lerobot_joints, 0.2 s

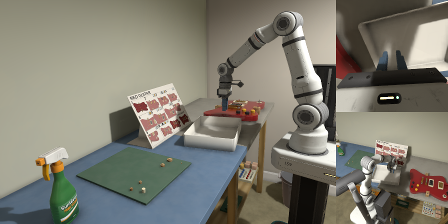R joints 96 13 116 0 51 -19, 14 -438 152, -1 -1 -100, 97 23 -1, 21. Torso joints 513. Base. Camera 1174 203 501, -70 -66 -26, -68 74 -5
{"j1.pos": 95.9, "j2.pos": 12.7, "j3.pos": 116.0, "j4.pos": -0.3, "j5.pos": 50.6, "j6.pos": -19.0, "grip.pos": 19, "t1.pos": 513.5, "forward.pos": 0.0, "left.pos": 0.0, "turn_left.pos": 0.0}

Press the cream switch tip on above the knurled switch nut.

{"j1.pos": 87.1, "j2.pos": 11.2, "j3.pos": 117.0, "j4.pos": 0.2, "j5.pos": 51.1, "j6.pos": -10.9, "grip.pos": 19, "t1.pos": 513.5, "forward.pos": 0.0, "left.pos": 0.0, "turn_left.pos": 0.0}
